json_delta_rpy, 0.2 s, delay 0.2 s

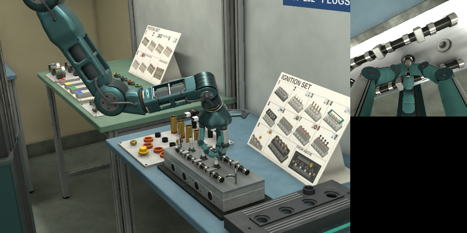R 524 -50 114, -1 -1 -100, -60 -80 1, 6, tips 0 -11 151, 9 5 150, -10 6 151. Base. Camera 180 -1392 715, 16 93 -33, 98 -18 -6

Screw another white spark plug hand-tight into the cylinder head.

{"arm": {"rotation": {"roll": 0.3, "pitch": -0.2, "yaw": -16.8}, "grip": 0.00, "thumb": {"thumb_x": 0.0, "thumb_y": -4.0, "thumb_z": 2.4}, "index": {"index_x": 4.6, "index_y": 3.0, "index_z": 3.1}, "middle": {"middle_x": -5.9, "middle_y": 2.9, "middle_z": 4.0}}}
